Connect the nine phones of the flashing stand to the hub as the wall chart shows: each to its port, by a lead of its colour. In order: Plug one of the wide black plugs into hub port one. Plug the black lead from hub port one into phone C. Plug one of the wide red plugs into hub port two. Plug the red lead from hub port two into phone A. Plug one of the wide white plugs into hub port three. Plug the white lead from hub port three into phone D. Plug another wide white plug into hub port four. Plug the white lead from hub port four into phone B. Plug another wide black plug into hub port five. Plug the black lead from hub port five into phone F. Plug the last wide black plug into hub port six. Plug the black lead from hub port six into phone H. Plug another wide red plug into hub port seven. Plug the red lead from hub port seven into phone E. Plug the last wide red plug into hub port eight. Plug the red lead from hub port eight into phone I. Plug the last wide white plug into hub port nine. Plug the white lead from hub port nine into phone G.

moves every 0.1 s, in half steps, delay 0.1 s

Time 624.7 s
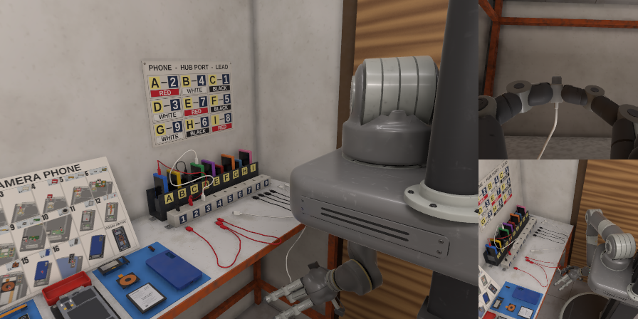C515 R536671457445562556428498431008t500482658i530626656m500513659r470622659e588540461

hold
R508504507
R516506516
R525508524
R533510531
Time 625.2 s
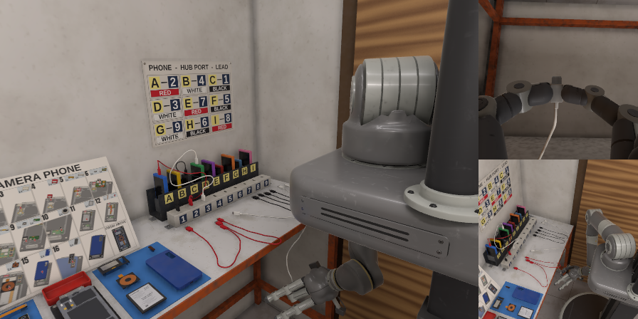C515 R538671459445562556428498431008t500482658i530626656m500513659r470622659e589540461

R533510534
R533510531
R527508525
R519506519
R510502511
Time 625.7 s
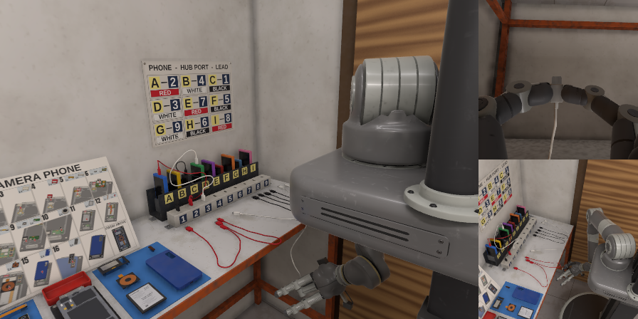C515 R546674467445562556428498431008t500482658i530626656m500513659r470622659e590539461

hold
R500500500
hold
Rt500511494i500502498m500484491r500501499
Rt500504498i500501499m500494497
